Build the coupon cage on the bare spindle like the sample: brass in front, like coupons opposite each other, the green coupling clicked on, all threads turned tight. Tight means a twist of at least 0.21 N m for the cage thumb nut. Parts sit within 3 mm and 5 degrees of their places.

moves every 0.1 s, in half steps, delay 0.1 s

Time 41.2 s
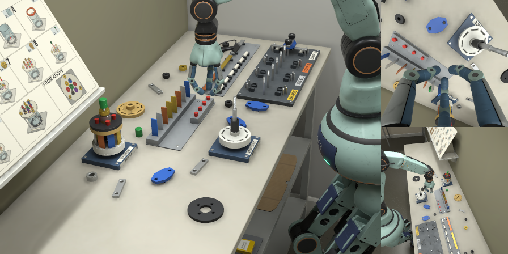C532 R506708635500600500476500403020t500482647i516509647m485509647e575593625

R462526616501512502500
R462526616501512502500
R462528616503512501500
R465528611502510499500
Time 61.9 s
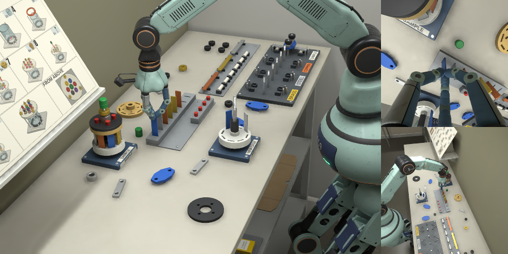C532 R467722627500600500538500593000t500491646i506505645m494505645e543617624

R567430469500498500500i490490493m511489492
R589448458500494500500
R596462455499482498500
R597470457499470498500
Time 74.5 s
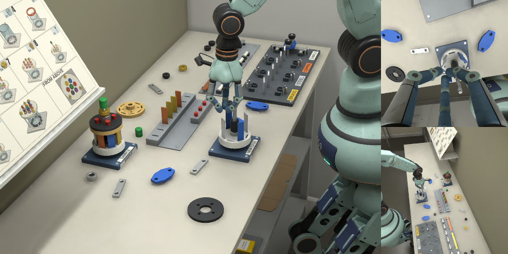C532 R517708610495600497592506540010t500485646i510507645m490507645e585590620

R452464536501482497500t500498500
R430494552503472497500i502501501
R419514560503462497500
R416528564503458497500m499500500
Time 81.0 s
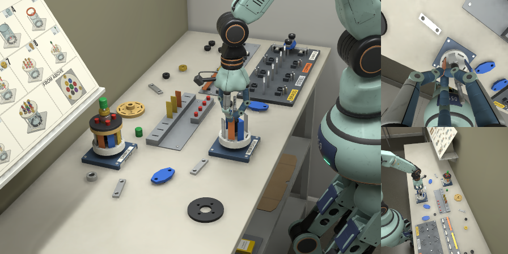C532 R522715606498600496538504593000t500490646i506503645m493504645e583591619

R500510500
R500510500
R500510500
R500510500
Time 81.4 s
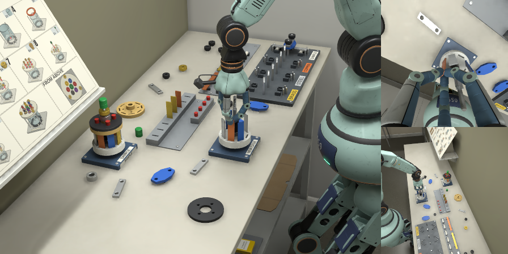C532 R522718606498600496538504593000t500490646i506503645m493504645e581591618

R500510500
R500510500
hold
hold
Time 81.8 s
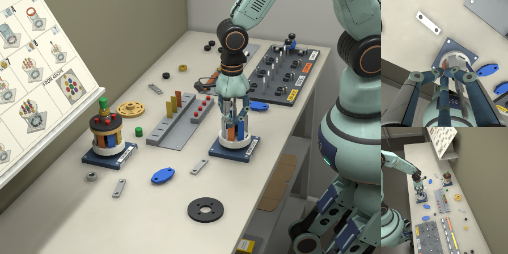C532 R522720606498600496538504593000t500490646i506503645m493504645e579592618

hold
hold
R500502500t500512493i495493496m504494497
Rt500504498i498497499m501497499
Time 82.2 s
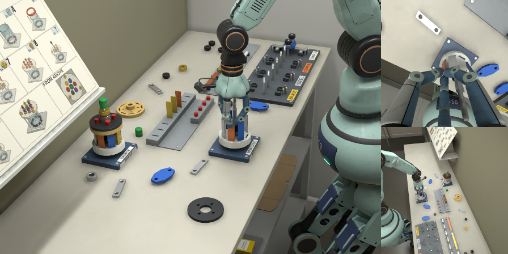C532 R522720606498600496538504593000t500490646i506503645m493504645e579592618

R501502502t500499500i501500500m499500500
R501496502t500497500i503501500m497501500
R501476502
R500450500t500501500i501500500m499500500
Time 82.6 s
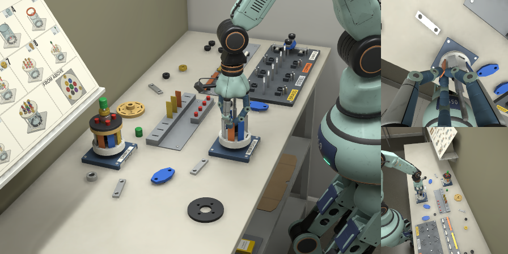C532 R522720606498600496538504593004t500487647i507504645m492505645e579592618

R500422500t500496500i505503500m496503500
R500404500i506504501m495503501
R496408506m495503501
R486426514502500499500
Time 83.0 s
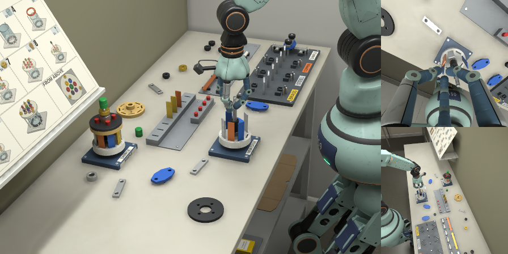C532 R522704606498600496538505592013t500484647i512506645m488507645e591588620

R462472539i502501501m498501501
R437518564
R425544575503500497500m499501501
R425548575
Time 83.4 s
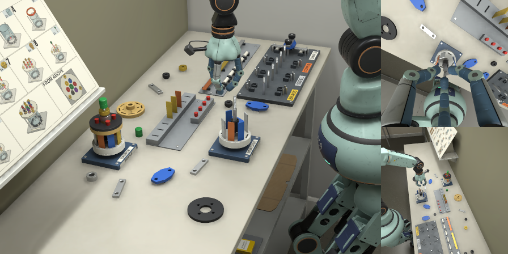C532 R514697614498600497538504593018t500483647i515508647m485508646e589589621

R426550575504500500500
R427552576
R425552577504500500500
R425552575
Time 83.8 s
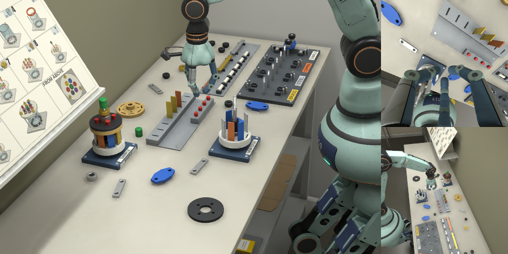C532 R498707631500600499538501593019t500483647i515508647m485509647e570596625

R426548573
R432542568
R446530554
R460520540
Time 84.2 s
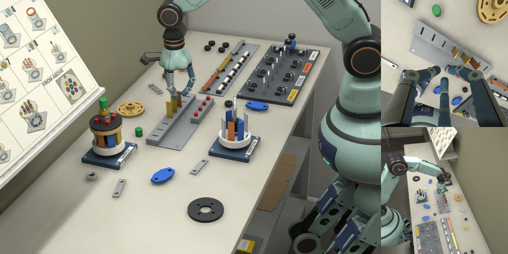C532 R483717647501600500538500593019t500483647i515508647m485509647e554608632

R478510522
hold
hold
hold
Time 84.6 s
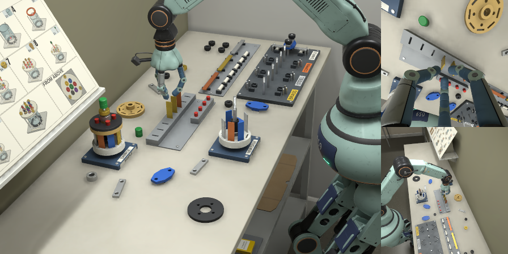C532 R477720652500600500538500593019t500483647i515508647m485509647e549612634

R499516498
R499530498
R499534498
R500528500t500505500i495497500m505497500
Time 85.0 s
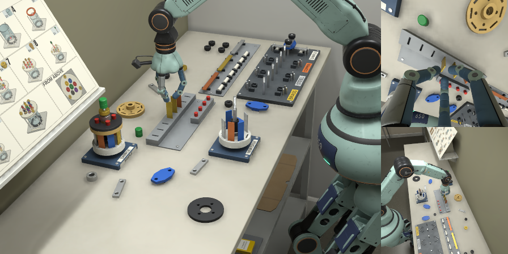C532 R477723652500600500538500593019t500483647i515508647m485509647e548613634

R500518500
R500508500t500505500i495497500m505497500
Rt500505500i495497500m505497500
Rt500505500i495497500m505497500
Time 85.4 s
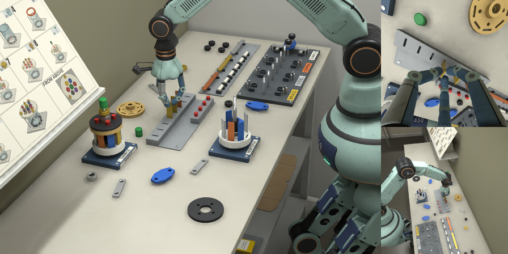C532 R477727652500600500538500593009t500487647i511506647m489506647e546615635

Rt500500499i499499500m503498500
Rt500505497i493496496m506496496
Rt500510494i488492491m511492491
Rt500514493i485490489m514490489
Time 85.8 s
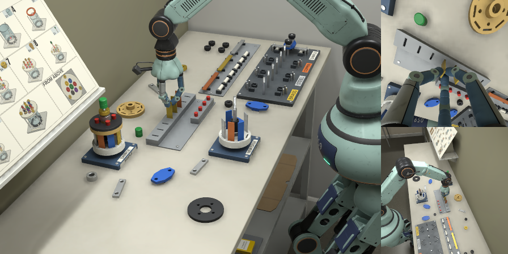C532 R477727652500600500538500593003t500489647i508505647m493505647e546615635

Rm513491491
Rt500513493i487491491
R500496500
R500472500
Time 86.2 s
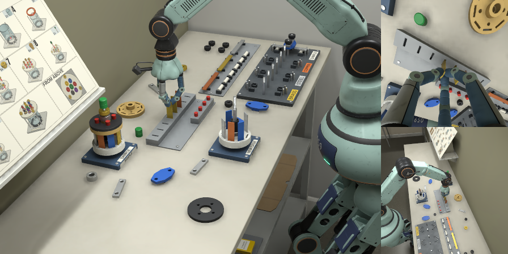C532 R477727652500600500538500593000t500490646i506504646m494504645e546615635

R501446497500496500500
R512424487500482500500
R524410473500468500500i488490491m512491491
R541408458500458500500
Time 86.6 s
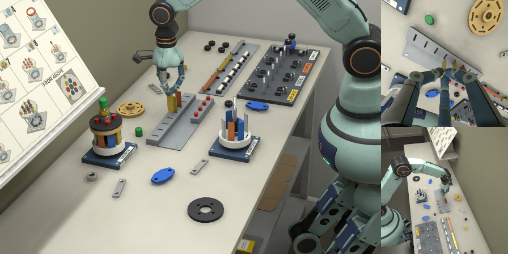C532 R479714650499600500529500596000t500490646i506504646m494504645e551610633

R552412447500452500500
R560418439499450498500i488489491m511490492
R566422433499450498500
R569428431499450498500
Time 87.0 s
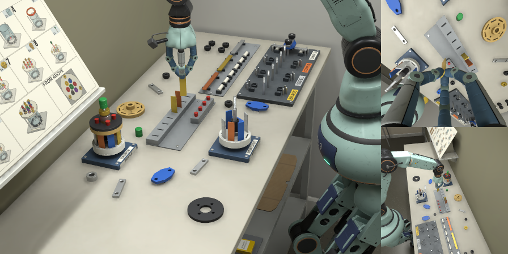C532 R491695638499600500494500600000t500490646i506504646m494504645e567598627

R573432430499450498500
R577438428499452498500
R581444427499450498500
R588456428499450498500i489489491
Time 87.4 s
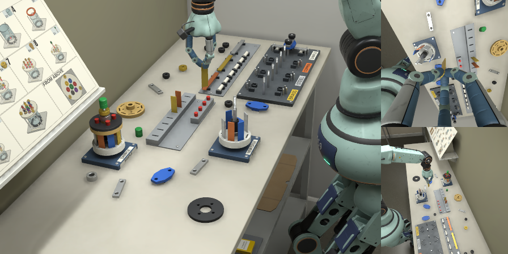C532 R507681623499600500458499591000t500490646i506504646m494504645e586589622

R594472432499450498500
R591508448499452498500
R584544467499452498500
R556582490499450498500m510490492
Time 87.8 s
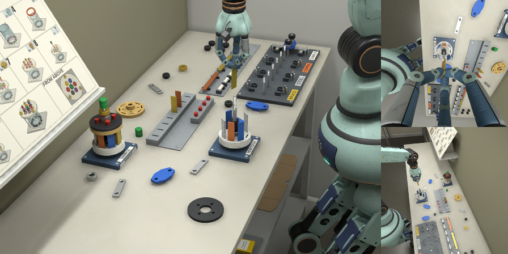C532 R526679610499600500428499570000t500490646i506504646m494504645e605586623

R528606506499452498500
R508610510499458498500
R501602504500464500500i490488492
R502584499500480500500
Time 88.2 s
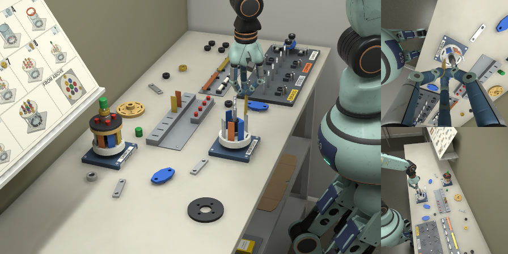C532 R532701611500600500409500541000t500490646i506504646m494504645e602586622

R502562499500494500500
R500532500
Rt500514493m509490493
hold
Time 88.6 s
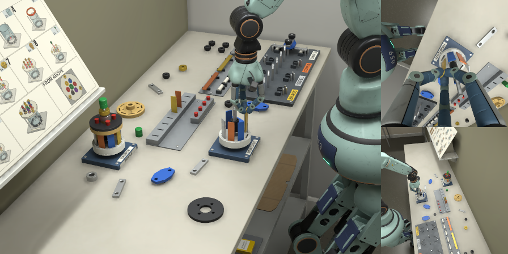C532 R532713610500600500407500536000t500490646i506503646m494504645e592588620

hold
R500500500
R500504500497500499500
R500506500496500495500
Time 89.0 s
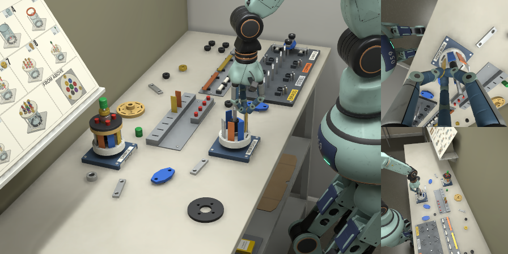C532 R532713610500600500407500536000t500490646i506503646m494503645e592588620

R500508500496500495500
R500510500
R502510499t500514491i491488492m508490493
R503510501
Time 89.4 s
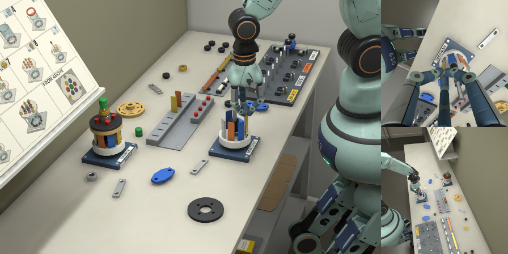C532 R532715610502600498407503536000t500490646i506503646m494503645e589588620

R501510502
R498510501
R499510498
R500510500
